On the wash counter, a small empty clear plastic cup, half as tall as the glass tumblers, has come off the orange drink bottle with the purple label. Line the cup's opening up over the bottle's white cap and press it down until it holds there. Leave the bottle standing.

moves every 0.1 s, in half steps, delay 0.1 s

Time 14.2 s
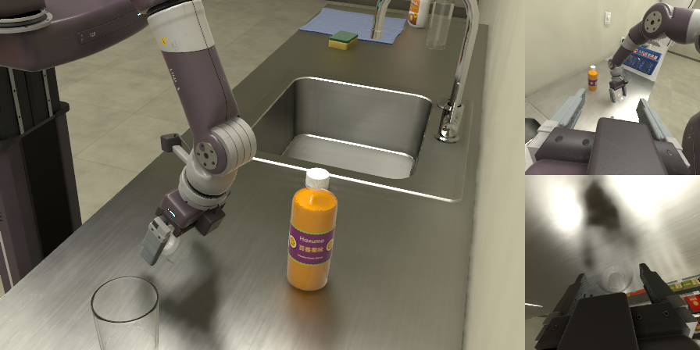C531 R470639429464589528438500421094e459531437 L482557505513529405401501487094e456475566

hold
hold
hold
hold
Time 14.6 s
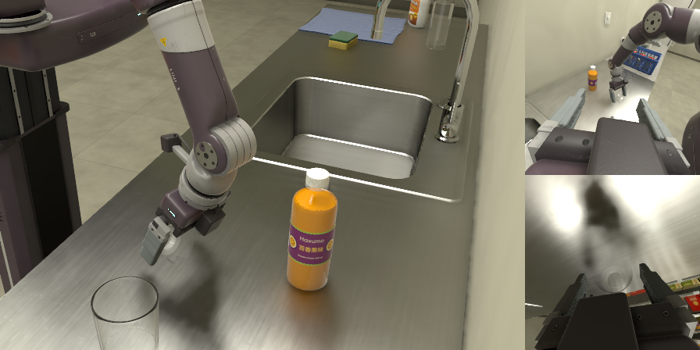C531 R470639429464589528438500421094e459531437 L482557505513529405401501487094e456475566

R498498504
R500490502
R504474498
R502462498495500493500
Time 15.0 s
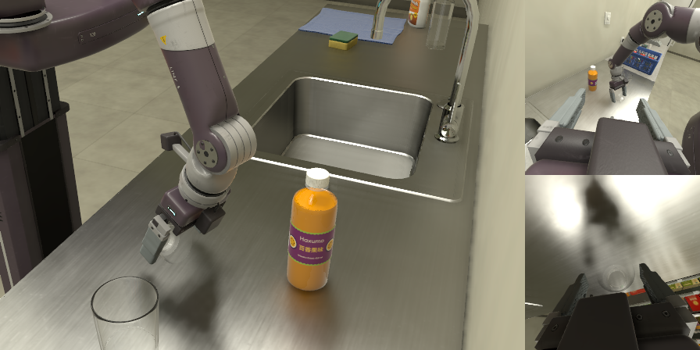C531 R470639429464589528438500421094e459530437 L482557505513529405401501487094e456475566

R496458504484500480500
R487462511473500467500
R482472514466500456500
R482480514461500450500
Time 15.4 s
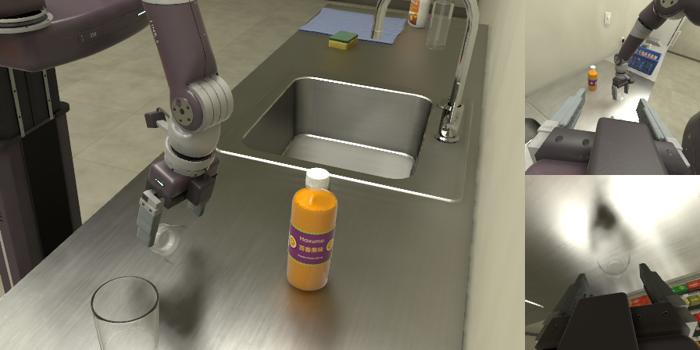C531 R469630430481597515438500421094e456515440 L482557505513529405401501487094e456475566

R483484510457500449500
R485486510457500449500e482468516 Le498500500
R487488513459500447500
R485490510461500452500
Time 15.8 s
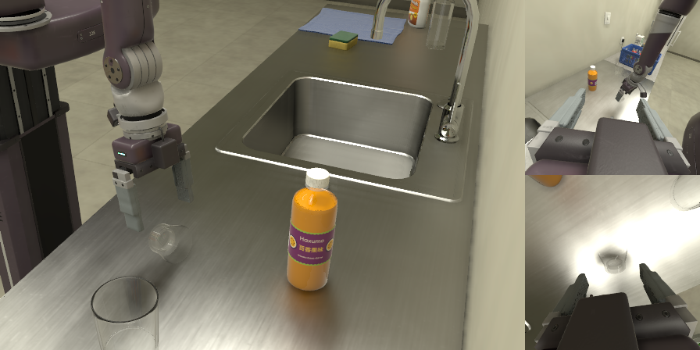C531 R465627433518597485438500421094e448503446 L482557505513528405401501487094e456475566

R485494512464500456500
R483494512468500460500
R483498512471500465500
R485502512479500472500
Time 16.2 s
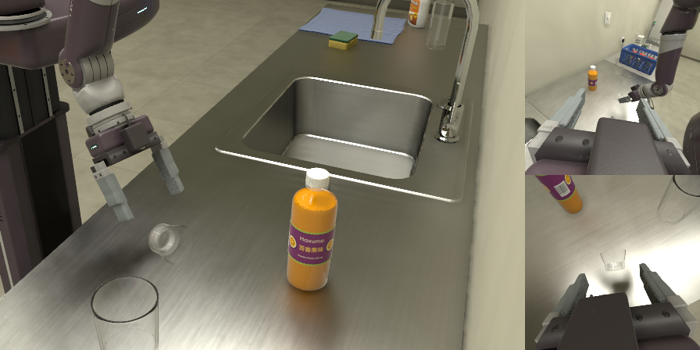C531 R462626436546581464438500421094e448511446 L482557505513529405401501487094e456475566

R487508511486500482500
R489510507491500489500
hold
R498502502
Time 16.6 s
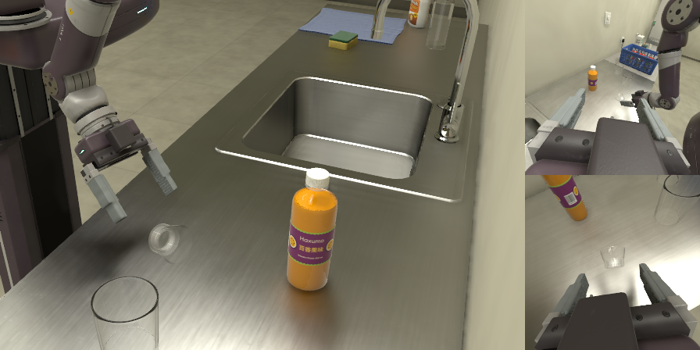C531 R459627437556571457438500421094e449523445 L482557505513529405401501487094e456475566

hold
R498500502
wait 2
R507508495496502498500
R516520486493504493500
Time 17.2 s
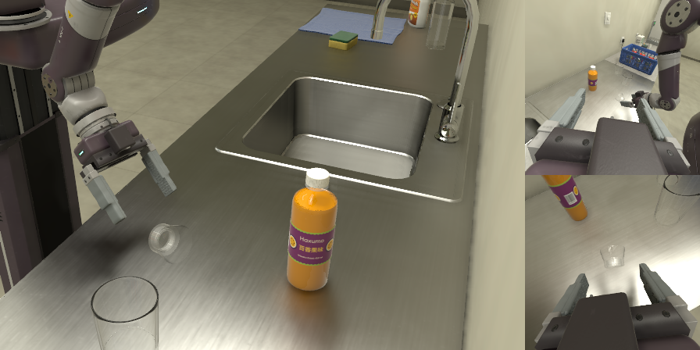C531 R459628437556571457438500421094e449524445 L482557505513529405401501487094e456475566

R522530480491504489500
R525532476488506485500
R520530480488506485500
R516526486491504489500
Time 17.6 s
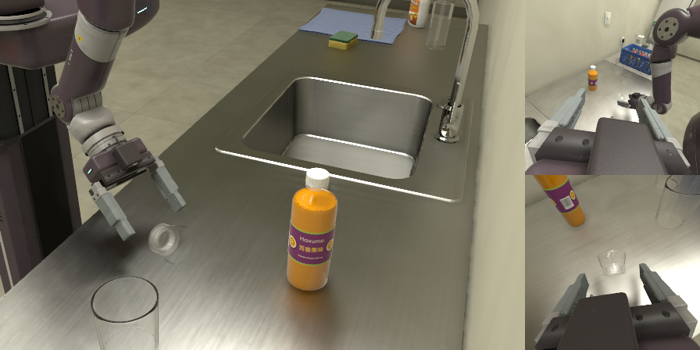C531 R464634433559563450436500423094e451534446 L482557505513529405401501487094e456475566

R509522491495502493500
R507516495
R502508498
hold
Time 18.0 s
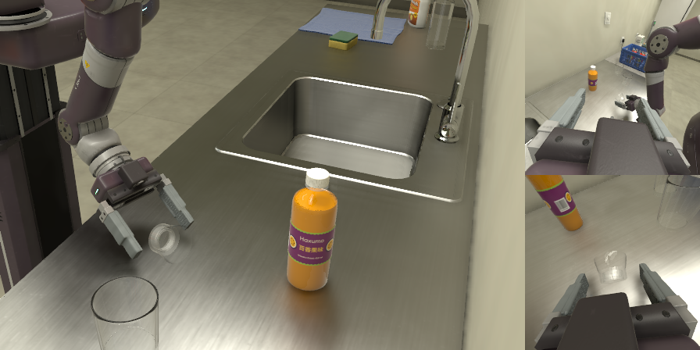C531 R467639430562557446434500425094e452542447 L482557505513529405401501487094e456475566

hold
hold
R498498502500500500460
R498498502500500500460
R500498502500500500461
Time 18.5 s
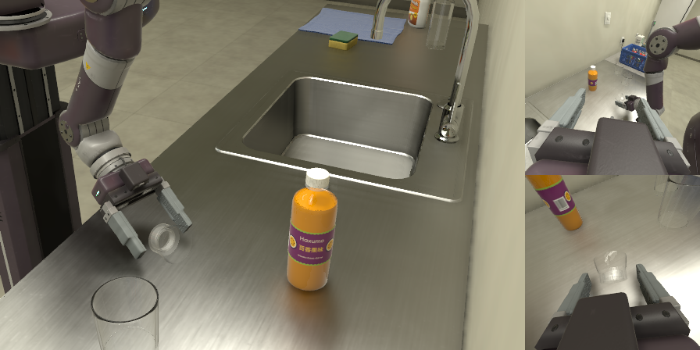C531 R467639430562557446434500425068e452542446 L482557505513529405401501487094e456475566

hold
R498498500
hold
hold
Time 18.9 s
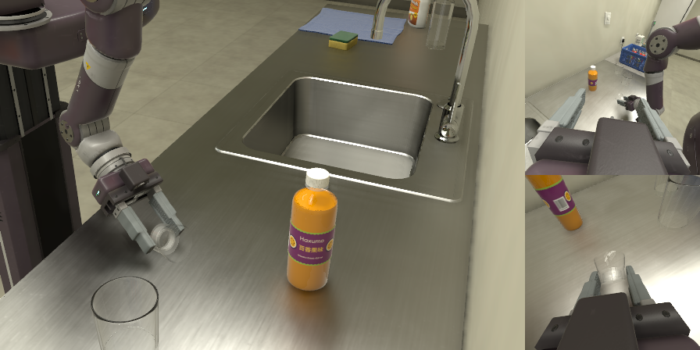C531 R467639430562558446434500425048e452542447 L482557505513529405401501487094e456475566

R500498502500500500495
hold
hold
hold
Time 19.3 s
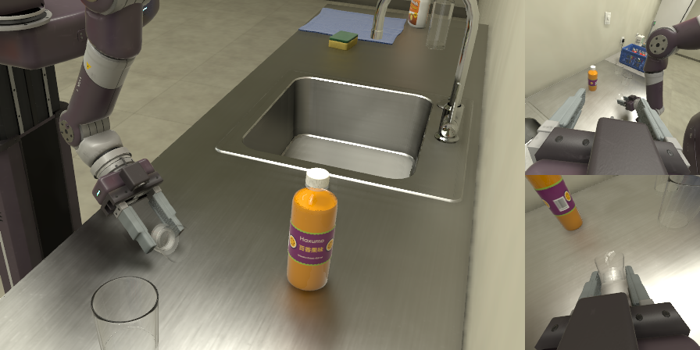C531 R467639430562558446434500425046e452542447 L482557505513529405401501487094e456475566

Re511508491
R498498502500500500496e522514484
R498500500500500500508e526518483
Re524518482
Re522518484
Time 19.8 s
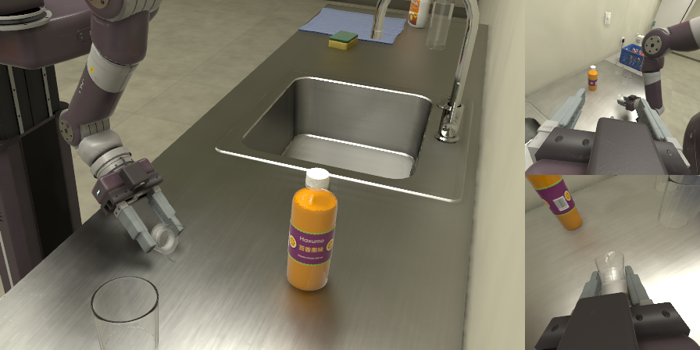C531 R467639430561558446434500425045e456544444 L482557505513529405401501487094e456475566

Re520518486
Re519518488 Le506498499
Re515512490
R500492502505500507500
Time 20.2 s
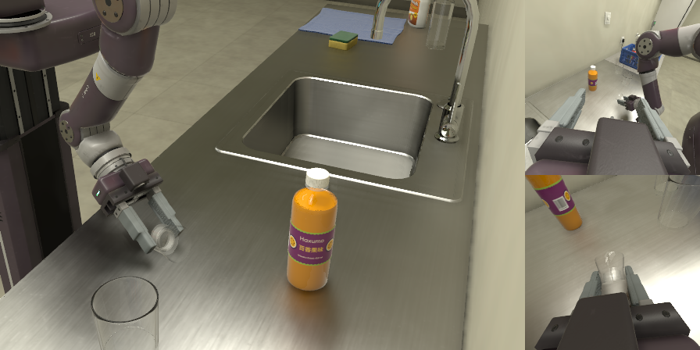C531 R467639430562558446434500425045e460547441 L482557505513529405401501487094e456475566

R500484502512500515500
R502476502523498529500
R499474506532496540500
R499472510537496546500
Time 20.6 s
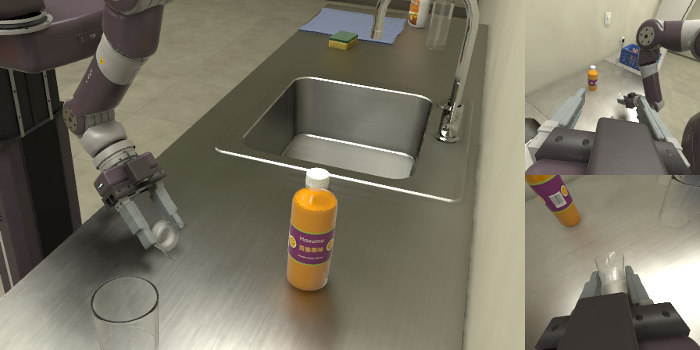C531 R467637430557566450434500424045e461536439 L482557505513529405401501487094e456475566

R501470514541496553500
R502470518545494555500
R502468520545492555500
R501474514534494544500
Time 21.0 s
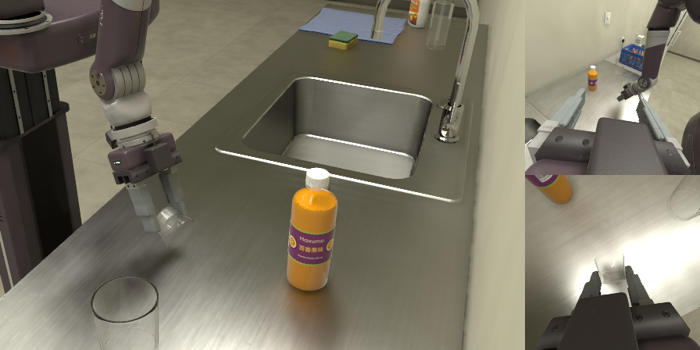C531 R468631433526594477438498422045e456508443 L482557505513529405401501487094e456475566

R505484515522496524500
R510492519517496512500
R505494511513498513500
R500492502508498517500
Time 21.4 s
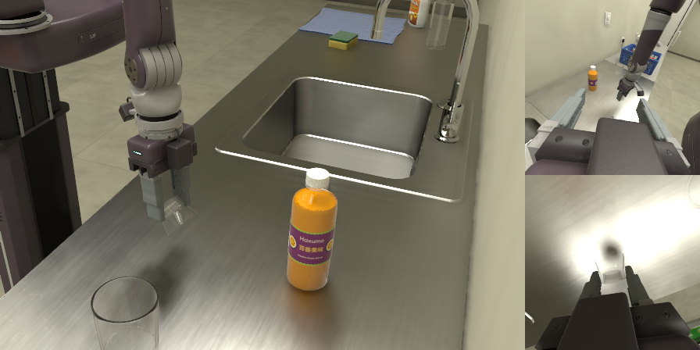C531 R468628436505600496441500419045e455502446 L482557505513529405401501487094e456475566

R500494500506498517500
R501494506509496513500
R503498512514496518500
R504508517521496528500
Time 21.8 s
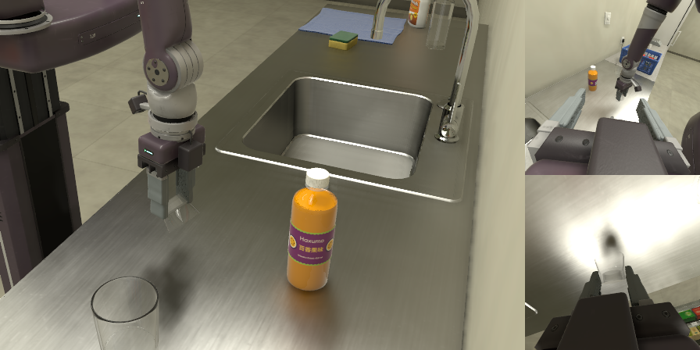C531 R469627437494600502443498418045e456503446 L482557505513529405401501487094e456475566

R504516517527494535500
R501520514527496535500
R497522512521498530500
R495522510514498520500
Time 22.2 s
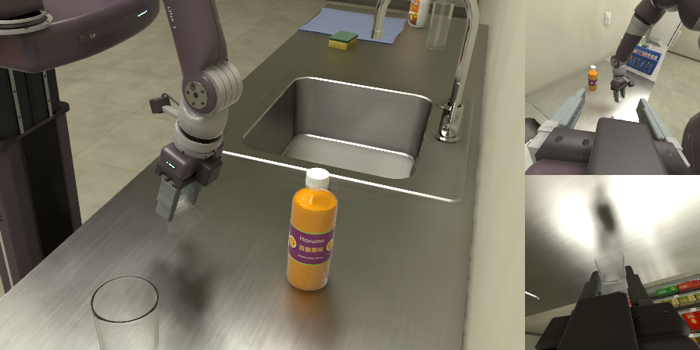C531 R470629439474595516446500416045e461513445 L482557505513529405401501487094e456475566

R495518506509498511500
R496510504504500504500
hold
hold
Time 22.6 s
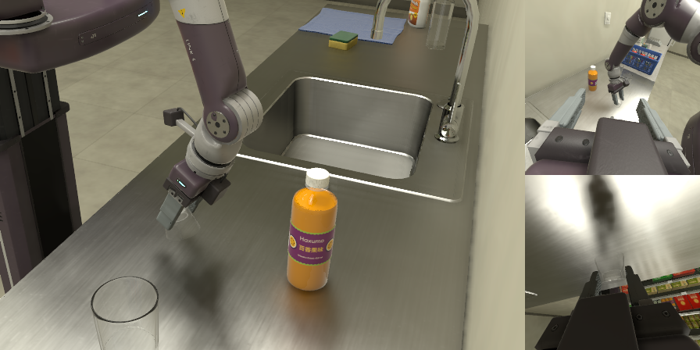C531 R469634441460588525447500415045e464522444 L482557505513529405401501487094e456475566

hold
R500498500500500500540
R500498500500500500540
R498498502500500500540
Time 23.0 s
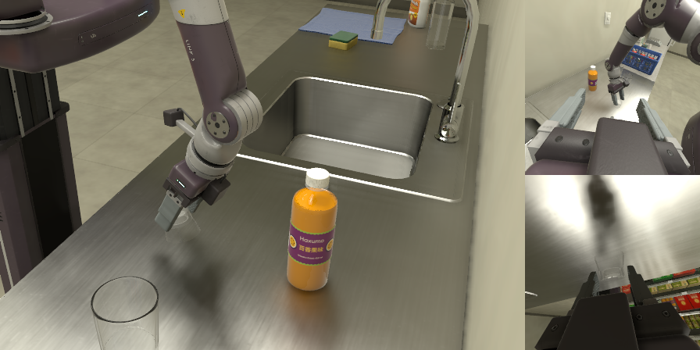C531 R469634441460588525447500415069e464522444 L482557505513529405401501487094e456475566

R498498502500500500510
hold
hold
hold
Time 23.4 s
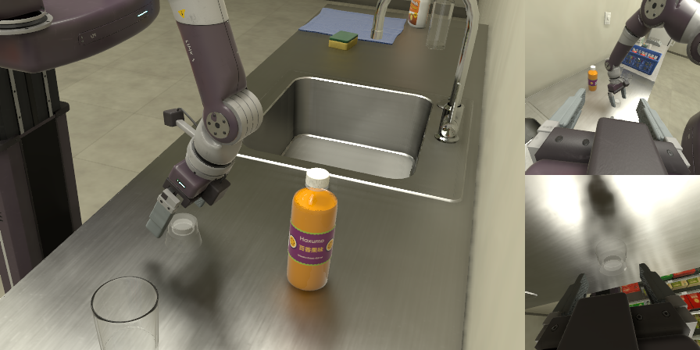C531 R469634441460588525447500415093e464522444 L482557505513529405401501487094e456475566

R504482498
R509466495498500498500
R509464495488500481500
R506472497476500463500
R502476500469500453500
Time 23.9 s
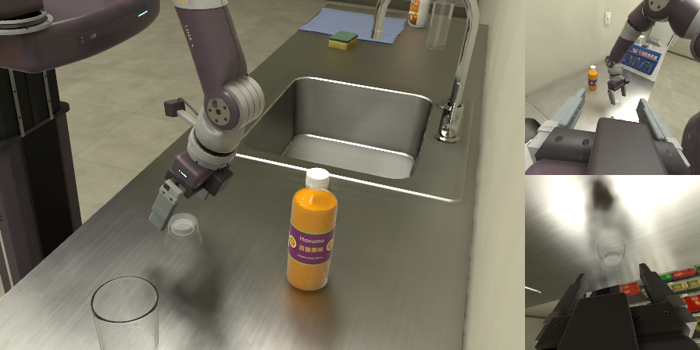C531 R471629439465591522447500415093e462516445 L483557505513529405401501487094e456475566

R496480504465500448500
R494486503464500444500
R494490503464500444500
R492492503466500444500
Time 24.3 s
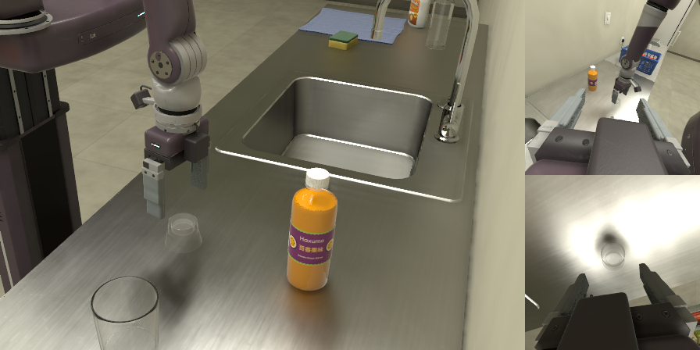C531 R471626440502600498447500415093e456500449 L482557505513528405401501487094e456475566

R492492503465500446500
R491494507467500450500
R489494507471500455500
R487496507474500461500
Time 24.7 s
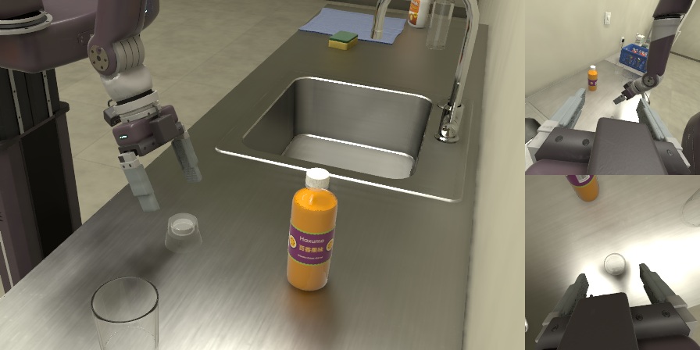C531 R470624441536591478447500415093e457505448 L482557505513529405401501487094e456475566

R487498509479500468500
R487500509485500474500
R487502509490500483500
R489502505493500491500
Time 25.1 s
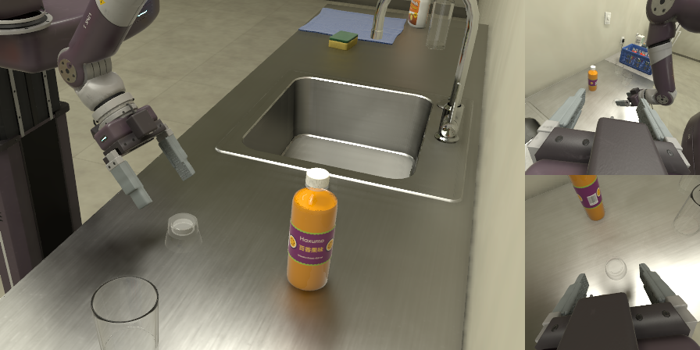C531 R467623442559572463447500415093e461522446 L482557505513529405401501487094e456475566

R496502504
Re485496508
Re483490506
Re485490505
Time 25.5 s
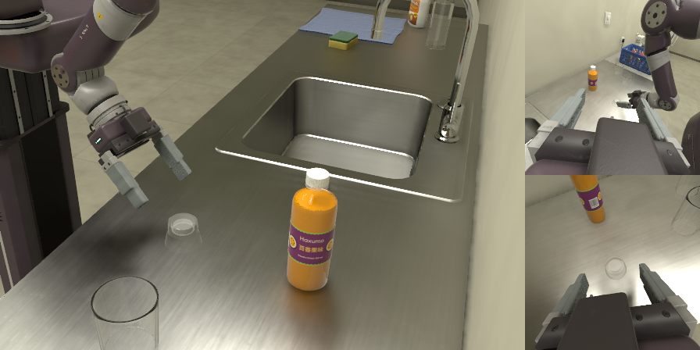C531 R466623443561569461447500415093e462527446 L482557505513529405401501487094e456475566

Re485492505
Re488492503
Re490494503
Re490494503
R500500500
R509510493
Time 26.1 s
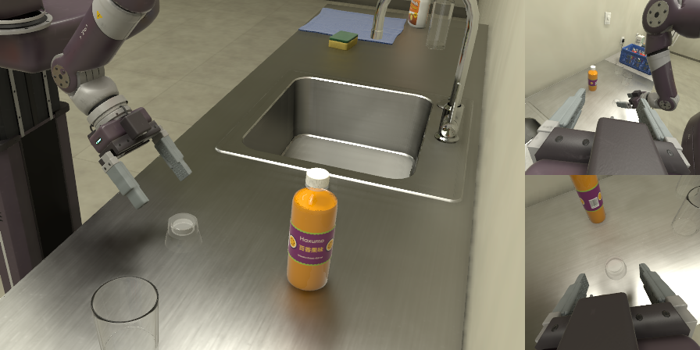C531 R466623443562569461447500415093e461526446 L482557505513529405401501487094e456475566

R518522486
R526534479
R531540477
R528536479500502500500
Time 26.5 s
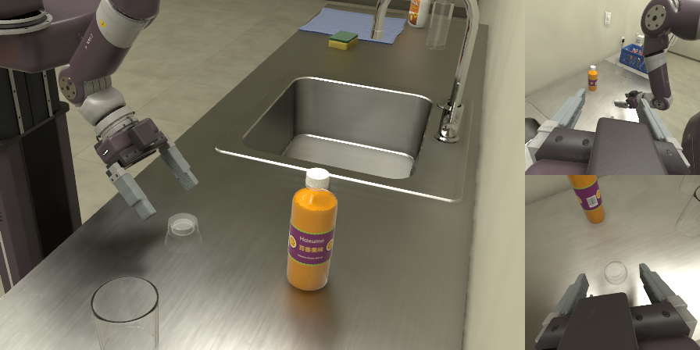C531 R470628440562568461447500415093e462529445 L482557505513529405401501487094e456475566

R524532482
R517524488
R511516493
R504508496
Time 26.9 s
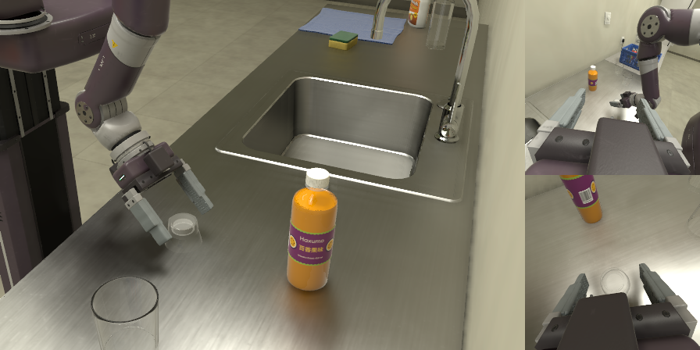C531 R476636436561568460446500416093e463533444 L482557505513529405401501487094e456475566

R500502500
hold
hold
R498498502500500500460
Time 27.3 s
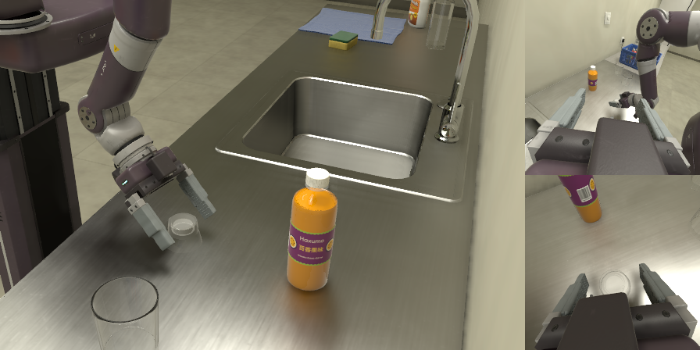C531 R476637435561569461446500416093e463534444 L482557505513529405401501487094e456475566

R498498502500500500460
R498498502500500500460
R498498502500500500483
hold
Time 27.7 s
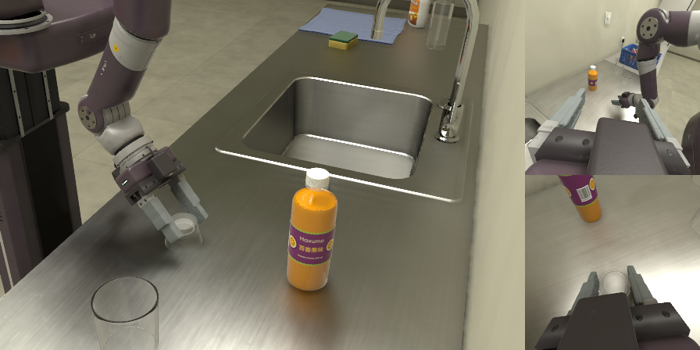C531 R476637435561569461446500416052e463534444 L482557505513529405401501487094e456475566

hold
hold
hold
R498498500500500500495
hold
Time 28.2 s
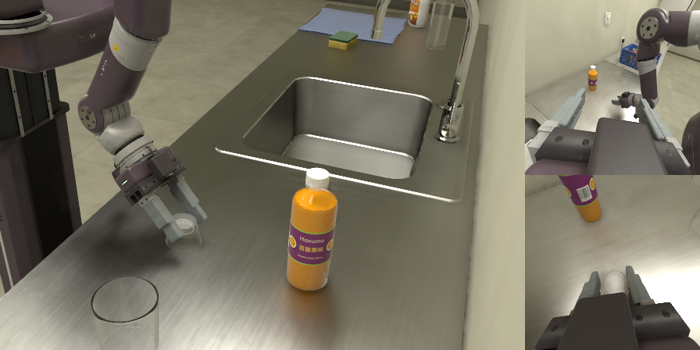C531 R476637435561569461446500416047e463534444 L482557505513529405401501487094e456475566

hold
R500478502
R500456502
R502434500
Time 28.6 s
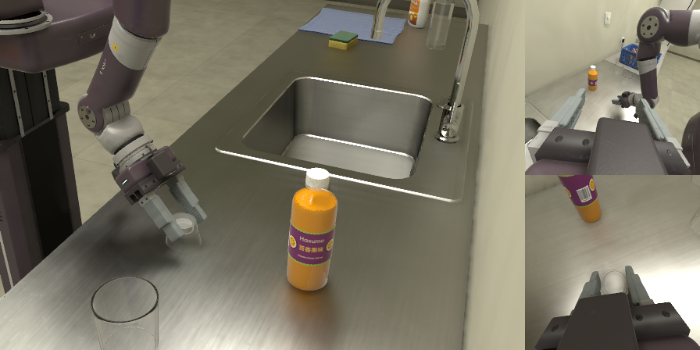C531 R476636435561569461446500416046e463532444 L482557505513529405401501487094e456475566

R504418498
R511406495
R519400492
R529398489500498498500e444380540 Le502500500
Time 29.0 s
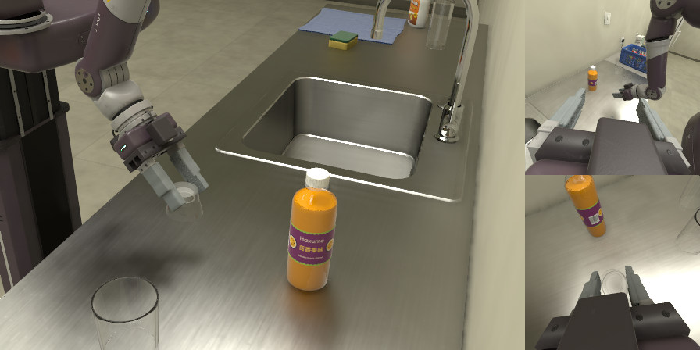C531 R478619435561569461446500416046e459514447 L482557505513529405401501487094e456475566

R540402484e435388545
R550408479500498500500e439406544
R561416476500496500500e450424537
R571428471500496500500
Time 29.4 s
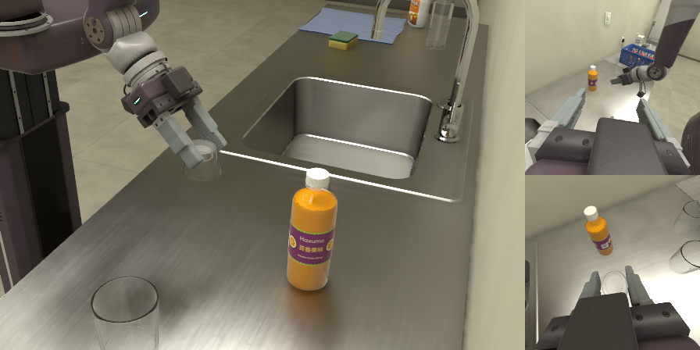C531 R486599431562568461447500415046e447491456 L482557505513529405401501487094e456475566

R580440466500496500500
R586452465500496500500
R588464465500496500500
R584476465500496500500
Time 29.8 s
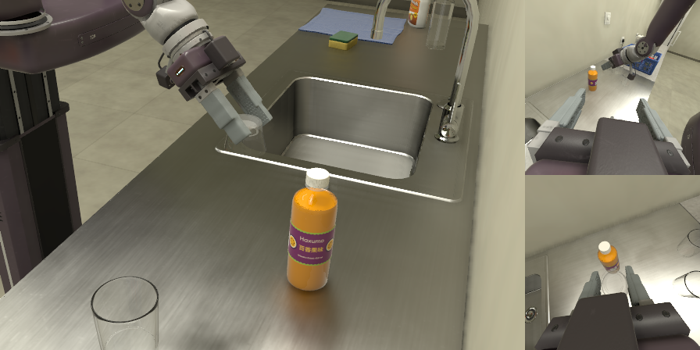C531 R503587424563569463450500414046e442483460 L482557505513529405401501487094e456475566

R576488468
R563498474500498498500
R552506479
R536514486
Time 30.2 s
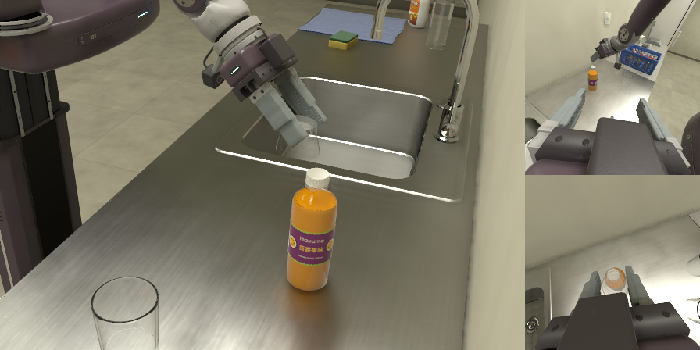C531 R518584418563569465451500413046e447488458 L483557505513529405401501487094e456475566

R521516492
R510512497
hold
hold
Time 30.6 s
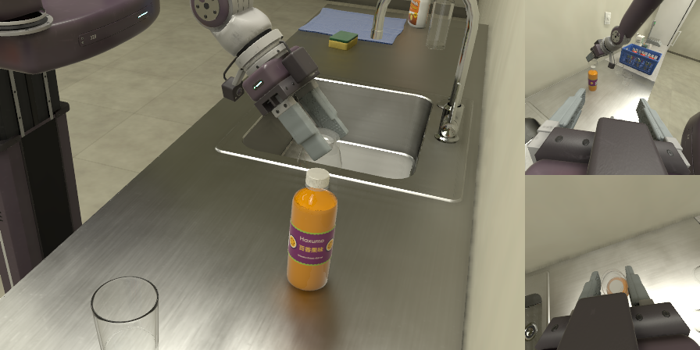C531 R526587415564569465452500413046e451492456 L482557505513529405401501487094e456475566

R498498502
hold
hold
R498506500
R496514500
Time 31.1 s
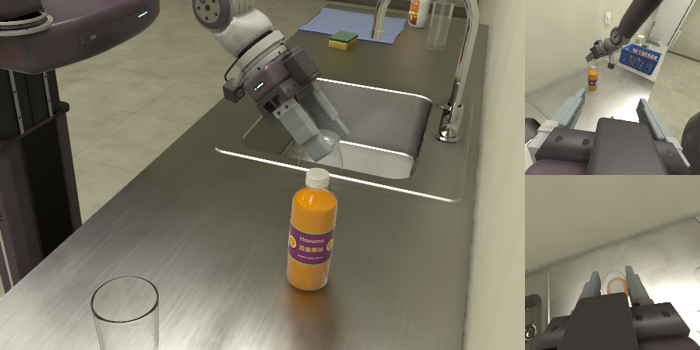C531 R526587415564569465452500413046e452493456 L482557505513529405401501487094e456475566

R496524500
R498532500
R498530502
R498522502
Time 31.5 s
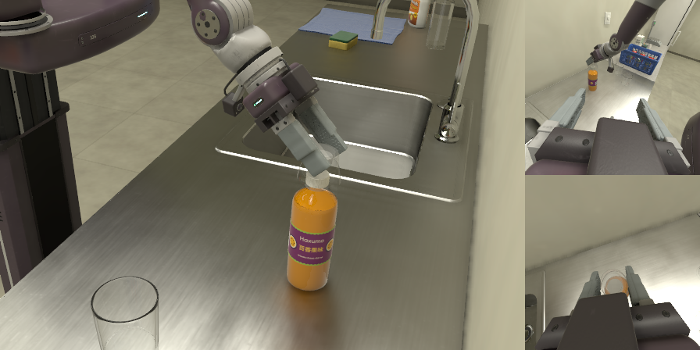C531 R526593415564569465452500413047e454496454 L482557505513529405401501487094e456475566

R498512502
R498506502
hold
R498500502500500500492
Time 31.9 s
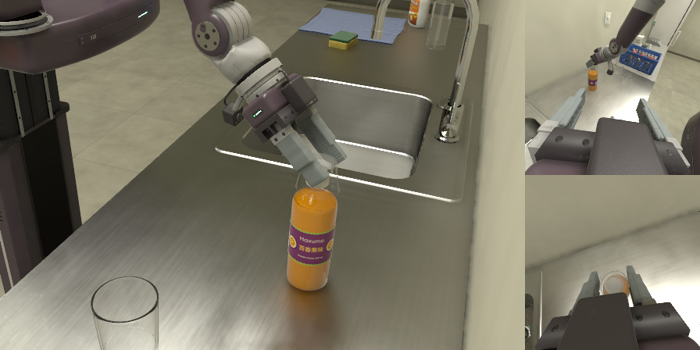C531 R526596415564569465452500413050e455498453 L482557505513529405401501487094e456475566

R498498502
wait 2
R498500504
R496502504
R496504504
R498504502
